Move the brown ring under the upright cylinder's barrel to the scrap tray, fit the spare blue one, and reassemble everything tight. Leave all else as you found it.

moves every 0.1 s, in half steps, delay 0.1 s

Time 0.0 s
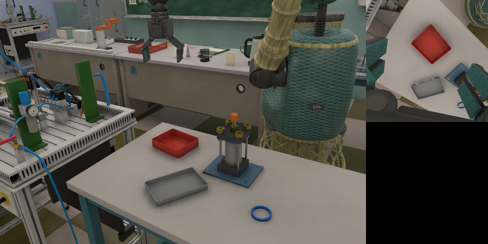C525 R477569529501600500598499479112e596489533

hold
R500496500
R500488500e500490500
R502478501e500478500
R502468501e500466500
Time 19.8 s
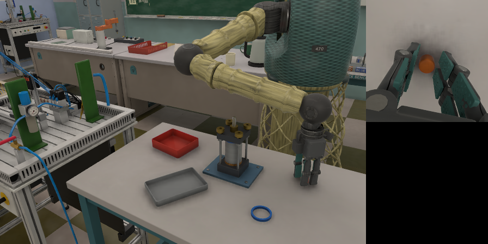C525 R587646450500600500511500401033e501569531

R499442502e494480501
R495426504e492468502
R487406508500504500500e486456507
R477392513500506500500e476448518
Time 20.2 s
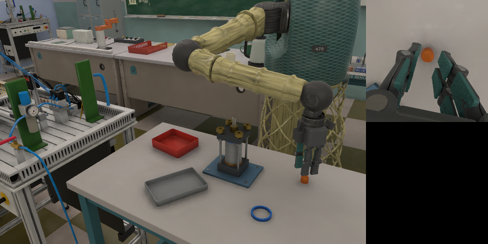C525 R586632451500600500511500401030e499561532

R461392520500506500500e470450528
R448398528502506501500e462452540
R434410535502506501500e456460552
R422420542502506501500e447464566
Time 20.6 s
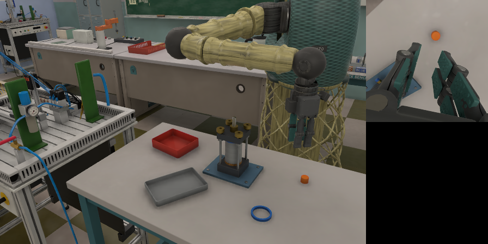C525 R579611455500600499506499400030e493553538

R412436547501506498500e445468576
R407446551503506499500e445480584
R401452552502508501500e448480590
R400466554502508501500e450490594
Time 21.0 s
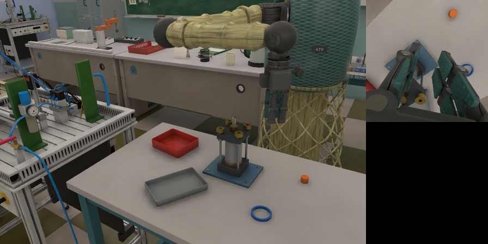C525 R558595466500600500501500400030e478546559

R399478556502506501500e456494596
R404494552502506501500e461496592
R425522542e473512571
R449542526
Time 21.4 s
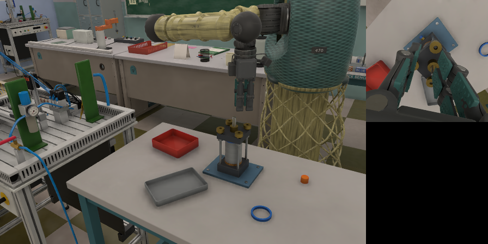C525 R539592476500600500497500400030e471545574

R477556513502502501500
R493546503
R499538502
R502530501
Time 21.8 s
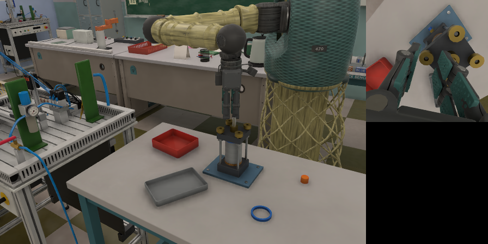C525 R532601480500600500496500400030e469548581

R502520501
R501512498500500500480
hold
R503500499
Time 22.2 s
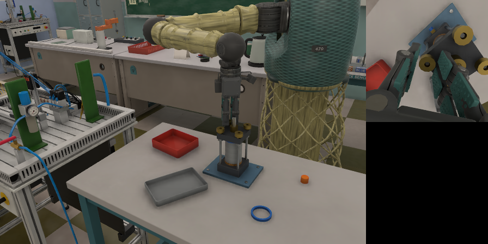C525 R531606480500600501495501400030e469549581

hold
hold
hold
hold
R502500501500472500500e500504500
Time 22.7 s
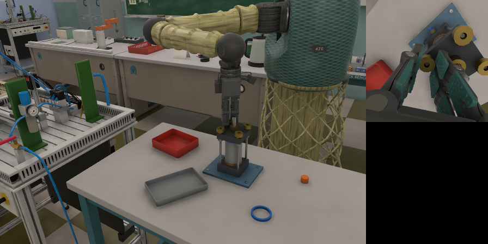C525 R531607480500600501495501400022e469549581

R502500501498442499500
R502500501498418499500
R502500501498404499500e501504503
R503500499498398499500
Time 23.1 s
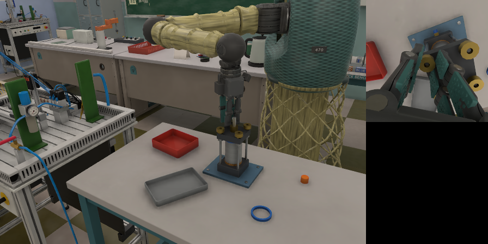C525 R531607480500600501541501409022e469549581

R503500499498400499500e500502500
R503500499499400497500
R503500499499396497500e501504503
R503500499499388497500
